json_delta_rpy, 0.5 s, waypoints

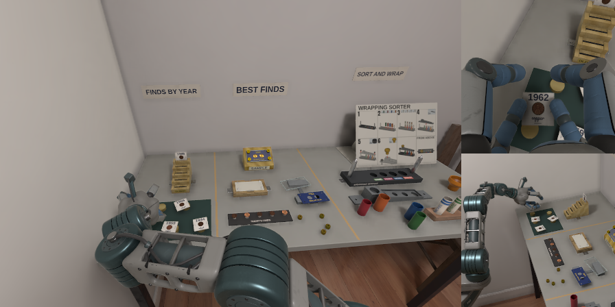R 305 664 900, 56 60 -57, 27 -78 -57, 54, tips 0 -36 158, 35 0 157, 0 37 158, -37 0 158. Base. Camera 19 204 1398, 75 38 -55, 45 -89 0

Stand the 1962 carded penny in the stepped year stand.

{"arm": {"position": {"x": 181.2, "y": 30.8, "z": 37.0}, "rotation": {"roll": 25.5, "pitch": -21.7, "yaw": -16.5}, "grip": 0.32, "thumb": {"thumb_x": 0.0, "thumb_y": -0.2, "thumb_z": 0.1}, "index": {"index_x": 0.5, "index_y": 0.0, "index_z": 0.1}, "middle": {"middle_x": 0.0, "middle_y": -2.6, "middle_z": -0.4}, "ring": {"ring_x": 2.0, "ring_y": 0.0, "ring_z": -1.0}}}
